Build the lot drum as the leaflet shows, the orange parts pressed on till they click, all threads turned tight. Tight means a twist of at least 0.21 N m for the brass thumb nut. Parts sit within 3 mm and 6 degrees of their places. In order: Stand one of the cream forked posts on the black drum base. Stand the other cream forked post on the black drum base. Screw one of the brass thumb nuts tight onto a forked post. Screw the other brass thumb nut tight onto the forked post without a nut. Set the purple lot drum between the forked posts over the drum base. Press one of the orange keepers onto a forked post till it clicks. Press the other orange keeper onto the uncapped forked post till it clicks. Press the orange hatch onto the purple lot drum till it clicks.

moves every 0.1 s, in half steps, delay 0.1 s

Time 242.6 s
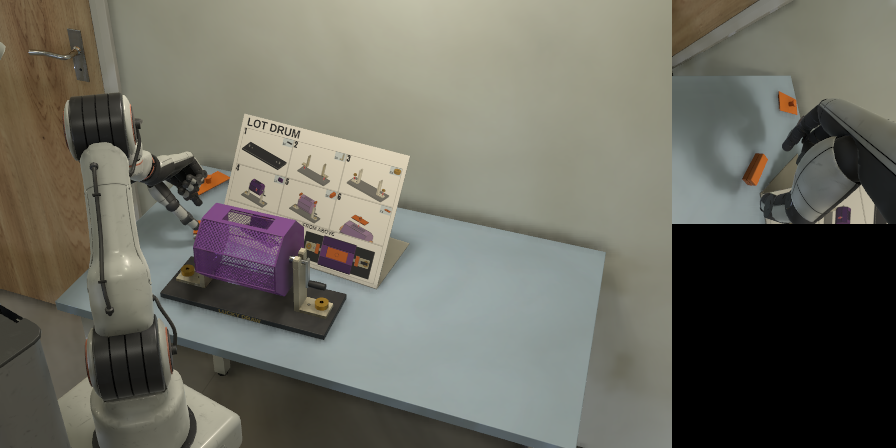C535 R418761630552585504493500600049t522518676i522615678m509562605r486557594l469555585e411644513

hold
Rt500503500
R499508498t500508500i500495500
R499522498
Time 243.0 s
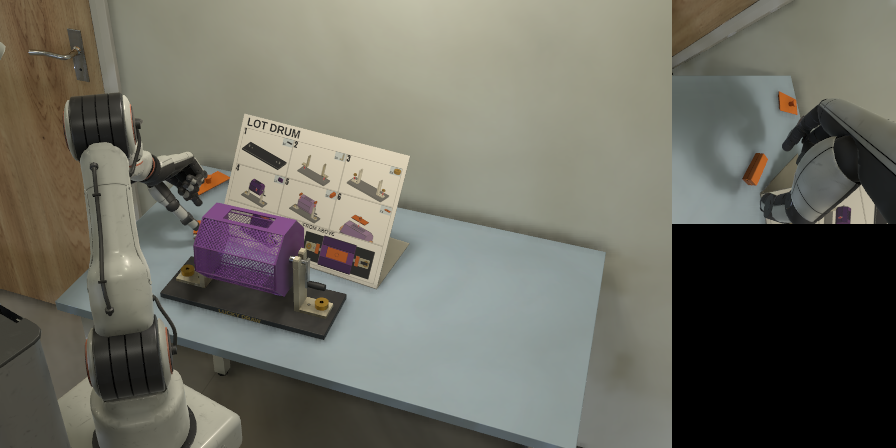C535 R418762630552585504493500600048t522519676i522615678m509562605r486557594l469555585e411644513

R501534497500498500500i500495500
R501540497t500503500i500495500
R501536497t500503500
R499526498t500503500i500496500
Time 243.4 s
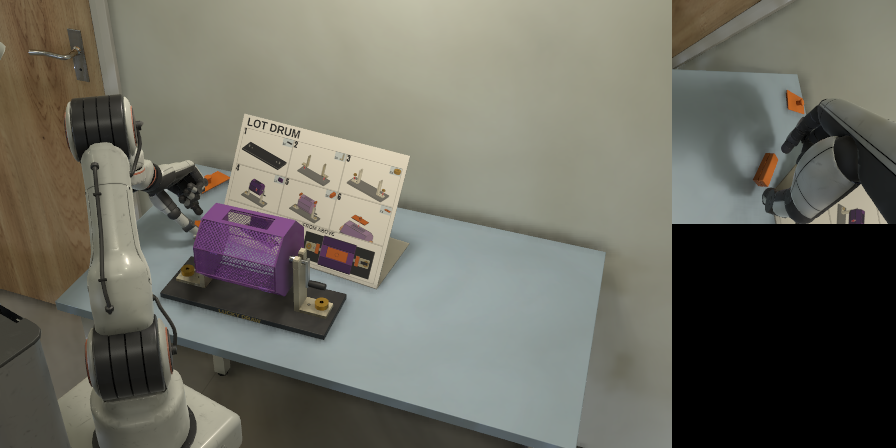C535 R418768630552585504492500600038t522526676i522609678m509562605r486557594l469555585e410646517

R499514498t500504500i500496500
Rt500504500i500496500
Rt500504500i500496500
Rt500504500i500496500
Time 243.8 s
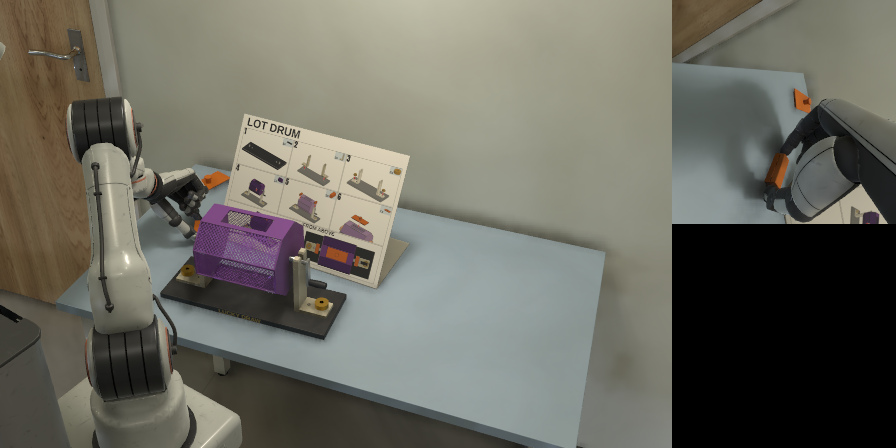C535 R417773630552585504492500600032t521530676i522604678m509562605r486557594l469555585e409648519

Ri500496500
Rt500499500i499500500
Rt500504499i500495499m500500499r500500498l501500499
Rt501510498i501489498m500500495r500500496l501500496
Rt502515497i502486497r500500496
Rt501514498m500500495r500500496l501501496
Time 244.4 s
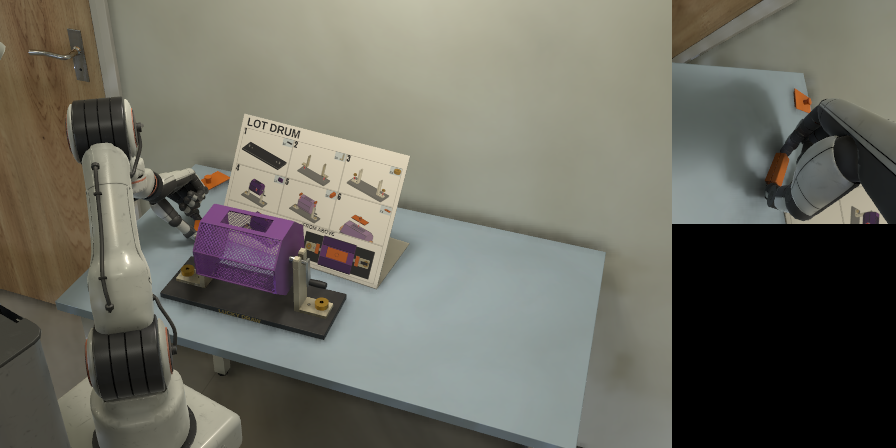C535 R417773630552585504492500600027t521533676i521601678m509562604r486557592l470556583e410648518

Ri501486498m500500496r500500496l501501496
R501486497m500500496r500500496
R501466497t501514497m500500496r500501496l500501497
R503440496500502500500m500500496r500501496l500501497
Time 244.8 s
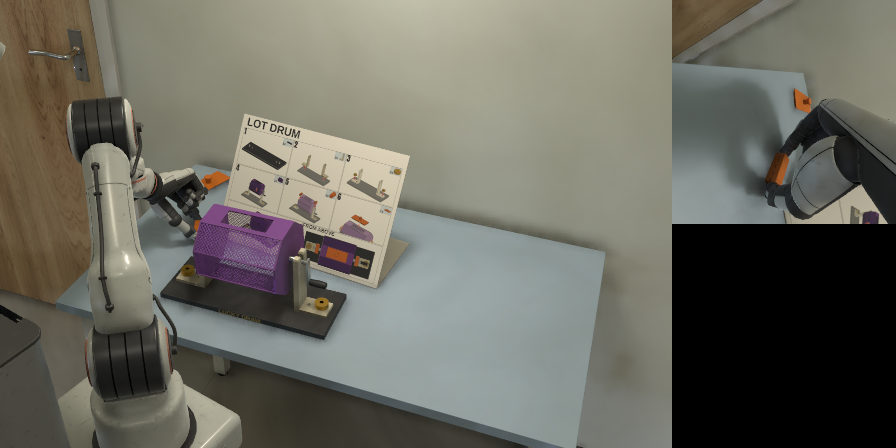C535 R417772630552585504492500600026t521534676i521601678m509562597r486557587l470557578e410648518

R503416492500506500500m500500496r500501496l500501497
R506398477500512500500i502486497m500500496r500501496l500501497
R512392453500518500500
R519404429498524501500m500501497r499502498l500501498
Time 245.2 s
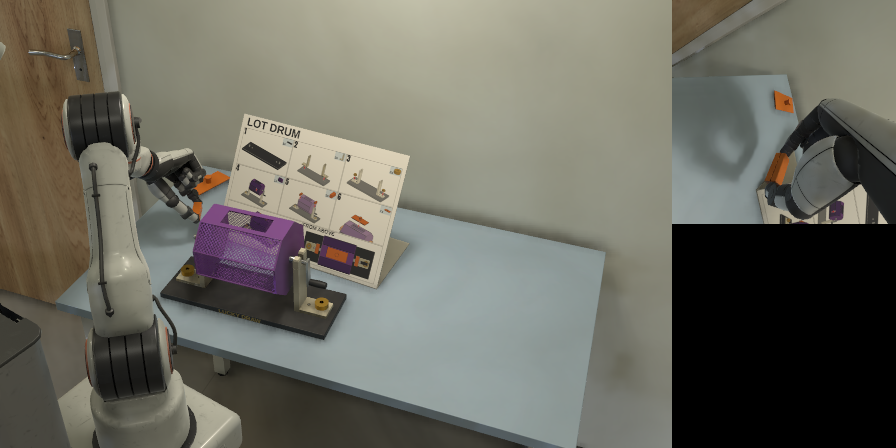C535 R418756628552585503496499600026t521534676i521601678m509562592r486558582l470558575e411641510

R522422409497526499500
R526440396497528499500
R530452385497530499500m500501499r500502499
R531462387497526499500
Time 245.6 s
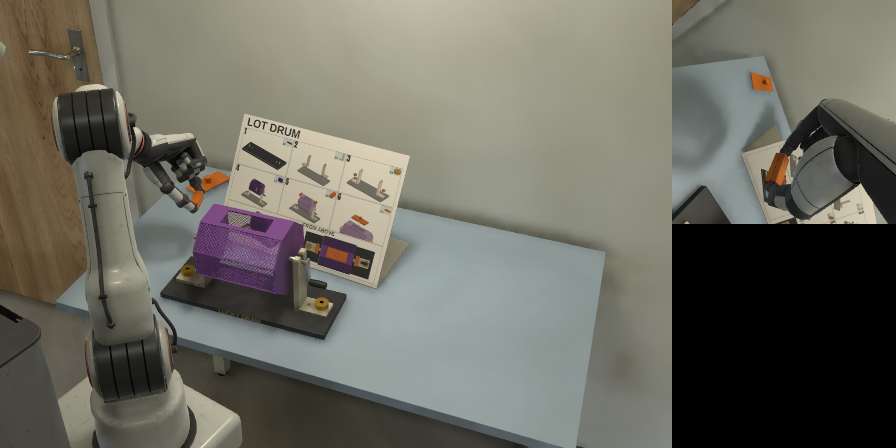C535 R423738609551586494514499599027t521534676i521601678m509563589r486559580l469559573e415633493

R528468395496522497500
R523474411496518497500
R518484432495514498500
R513496452
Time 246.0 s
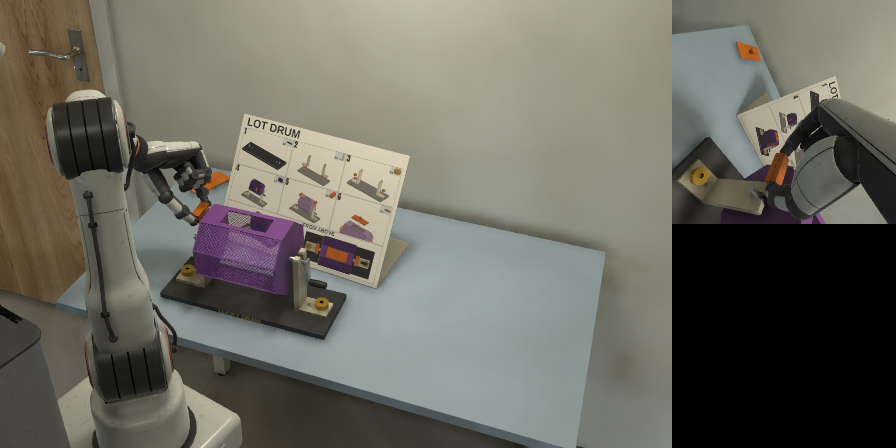C535 R428732587550586486529498596027t521534676i521601678m509564589r486561580l469559573e419628476

R510508468
R507510478497502499500
hold
hold
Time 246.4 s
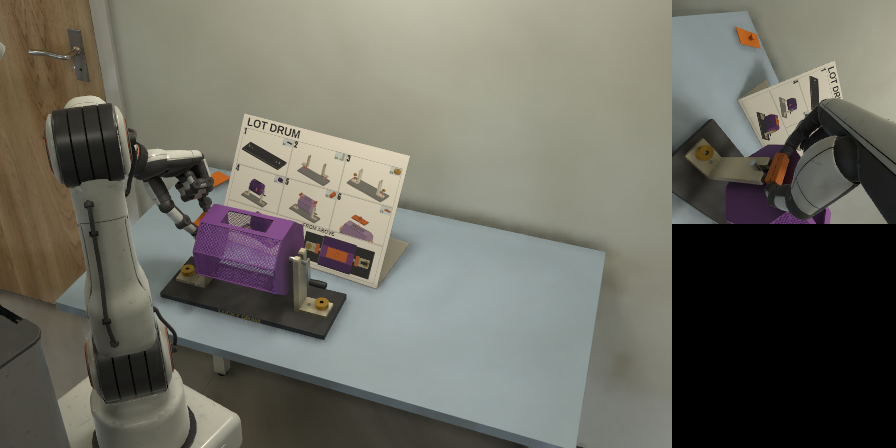C535 R431732579550585483532500595027t521534676i521601678m509564589r486561580l469559573e421627471

R502500499
R499504498500498500500
R499508498
R501510497500498500500
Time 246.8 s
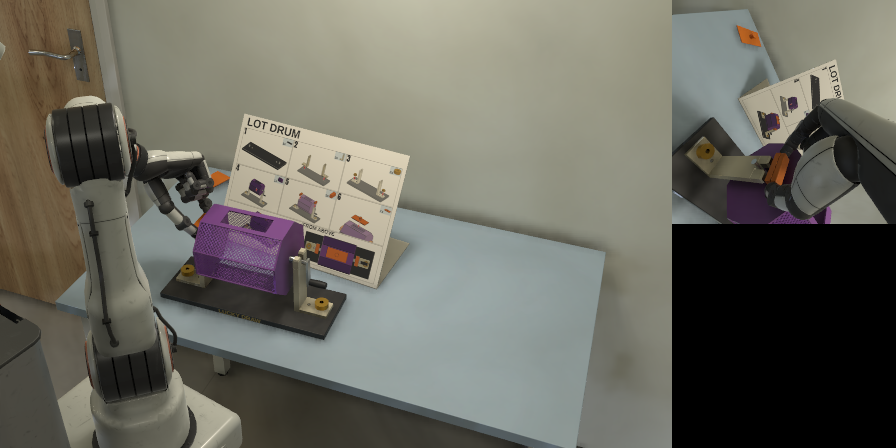C535 R430733579550585483532500595027t521534676i521601678m509564589r486561580l469559573e420627471

R501510497
R501510497
R501510497
R501510497
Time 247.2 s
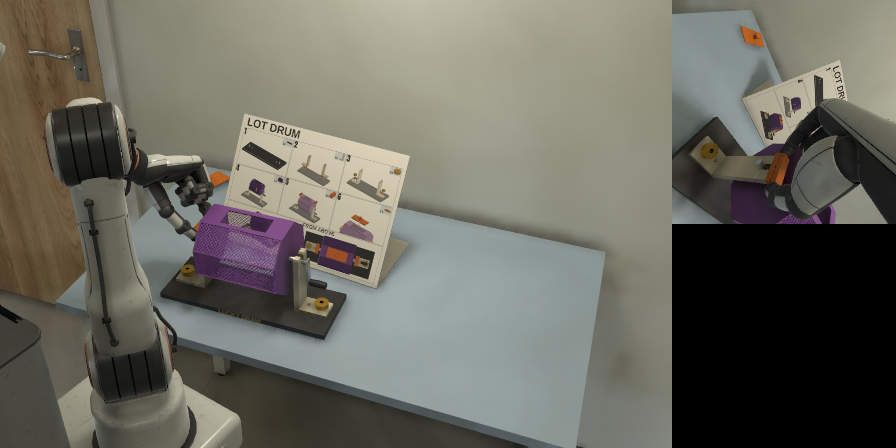C535 R430735579550585483531500595027t521534676i521601678m509564589r486561580l469559573e420627472

R502510499
hold
hold
hold
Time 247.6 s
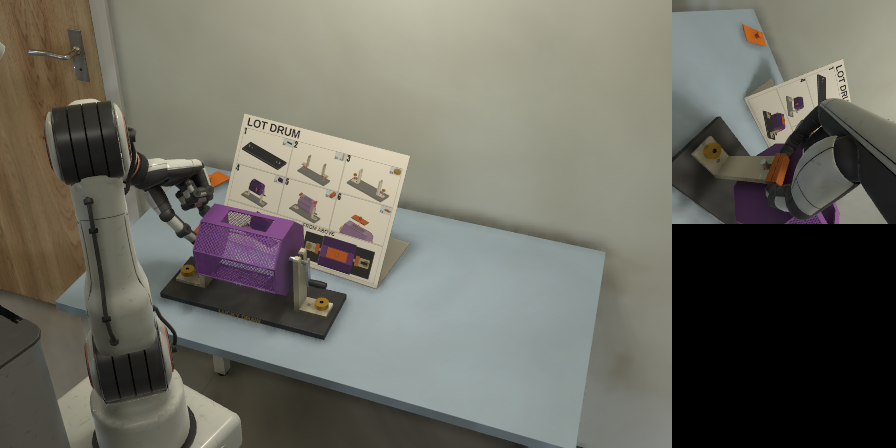C535 R430737579550585483531500595027t521533676i521600678m509564589r486561580l469559573e420628473

hold
hold
hold
hold
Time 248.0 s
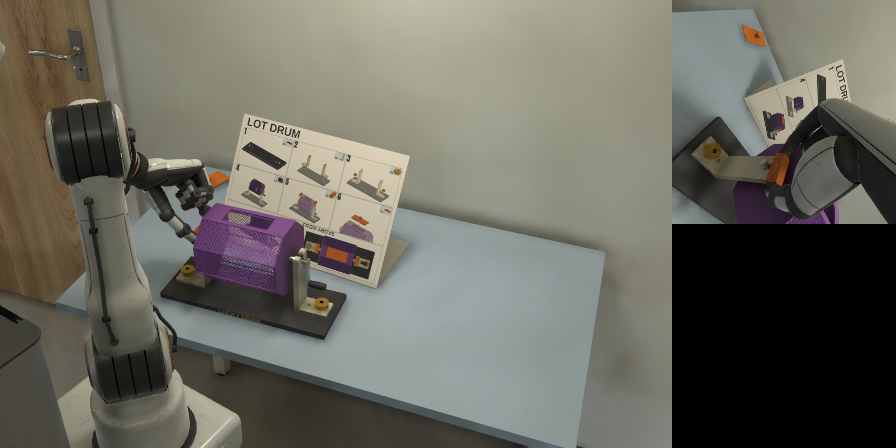C535 R430737579550585483531500595027t521533676i521600678m509564589r486561580l469559573e420628473

hold
hold
Rt501518496i502483496m500500501
R501504497t502532491i504470491m500500502r499500501l501500501
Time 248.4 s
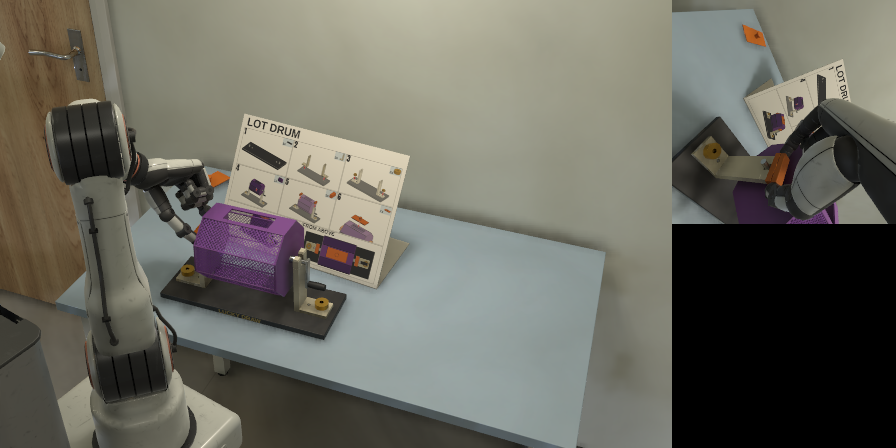C535 R430737579550585483531500595027t521533676i521600678m509564589r486561580l469559573e420628473

R501510497t504541486i506460486r499500500
R504516498t505542486m500501500
R504522498t506543486i507459486m500500499l500500499
R503526496
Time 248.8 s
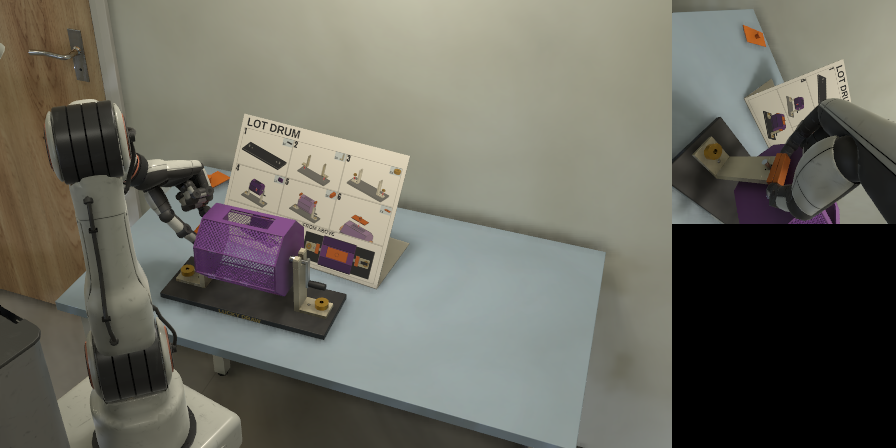C535 R430738579550585484531500595026t519534676i520600677m509564590r485561581l469559573e420628473

R504528495r500501499
R505528497
R505514497
R505496497
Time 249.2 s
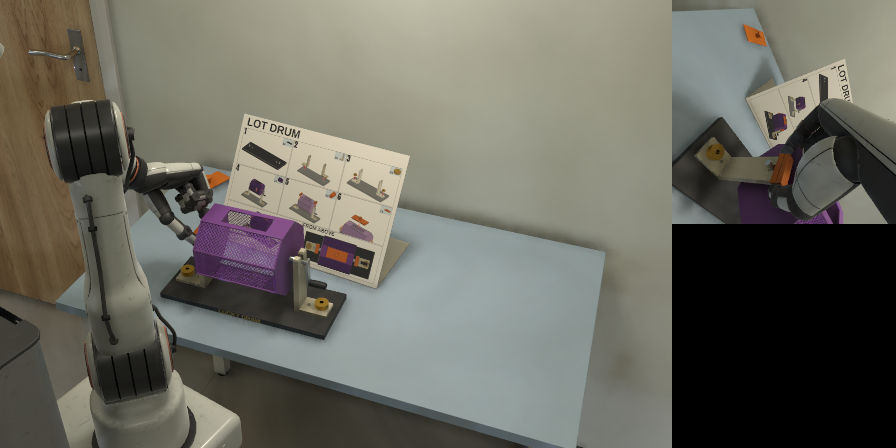C535 R430740579550585484532500595026t516534676i521599677m509564589r485561580l469559572e419628475

R505486497
R504480498
R504482498
hold
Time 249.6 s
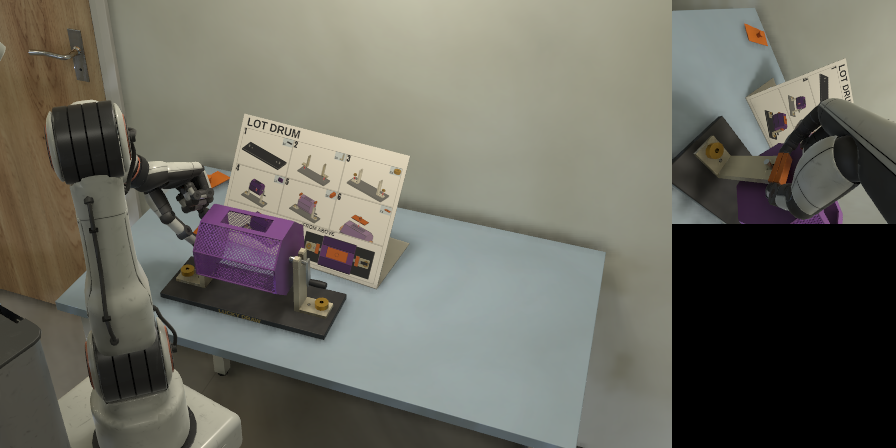C535 R430739579550585483531501595026t521534677i523600678m509564589r485561580l469559572e420628473

R499486498t502543485i505459485
hold
hold
hold
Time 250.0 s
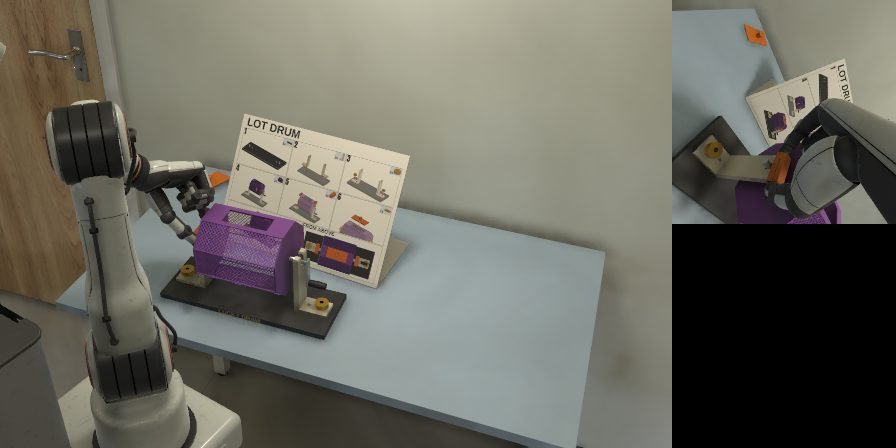C535 R431738579550585483531500595026t522534677i524600678m509564589r485561580l469559572e420628473

Rt503543485
hold
hold
hold
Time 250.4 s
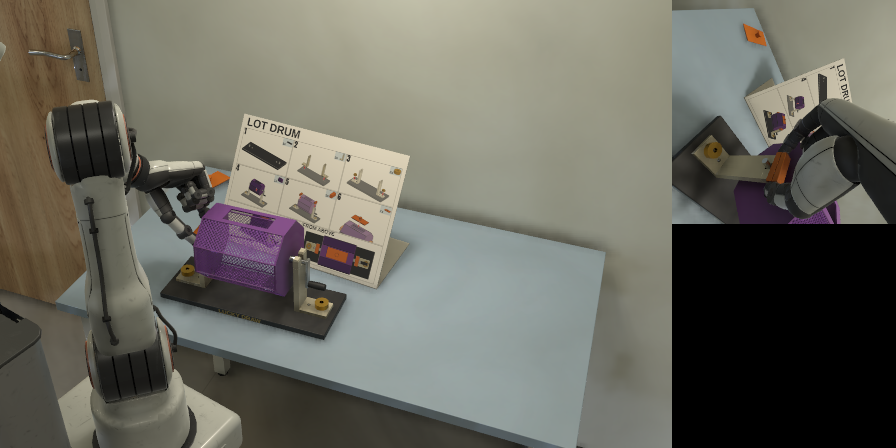C535 R431738579550585483531500595026t523534677i525600678m509564589r485561580l469559572e420628473

R497494499t501527493i501474493
R497498499t500505499i500495499
R499498498t500499500i500501500
R499498498t501499500i501502500
